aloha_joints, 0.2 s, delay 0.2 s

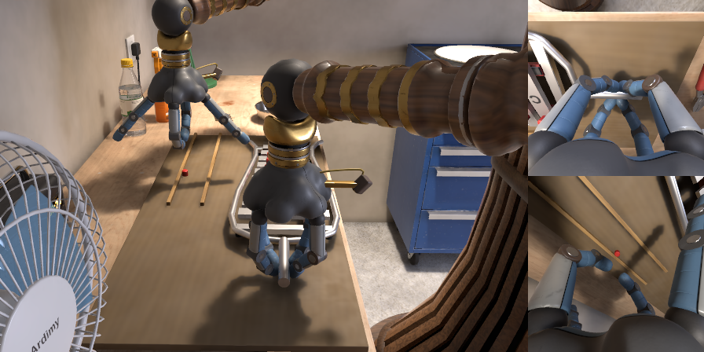R joints 25 66 -93 80 67 -83 -33, 733 -58 90, 0 0 -100, 1 100 0, 23, tips 0 -22 163, 143 0 161, 0 20 163, -146 0 157. L joints 74 67 -117 117 55 -79 8, 508 322 43, 1 1 -100, -71 71 0, 15, tips 0 18 176, 11 8 173, -8 -17 175, -18 -7 176. Torso joints 525. Base. Camera 534 932 499, 1 -90 -44, -100 -2 0
[1.284, 1.161, -2.040, 2.049, 0.967, -1.387, 0.139, 0.08, 0.000, 0.018, 0.176, 0.011, 0.008, 0.173, -0.008, -0.017, 0.175, -0.018, -0.007, 0.176, 0.439, 1.157, -1.619, 1.388, 1.164, -1.448, -0.580, 0.12, 0.000, -0.022, 0.163, 0.143, 0.000, 0.161, 0.000, 0.020, 0.163, -0.146, 0.000, 0.157, 0.525, 0.000, 0.000, 0.000]

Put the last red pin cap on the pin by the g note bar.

[1.316, 1.181, -2.042, 2.045, 0.979, -1.378, 0.100, 0.00, 0.000, -0.005, 0.159, -0.016, 0.000, 0.151, 0.000, 0.017, 0.150, 0.017, 0.000, 0.149, 0.438, 1.156, -1.619, 1.386, 1.163, -1.448, -0.580, 0.12, 0.000, -0.021, 0.163, 0.147, 0.000, 0.156, 0.000, 0.021, 0.162, -0.147, 0.000, 0.157, 0.525, 0.000, 0.000, 0.000]
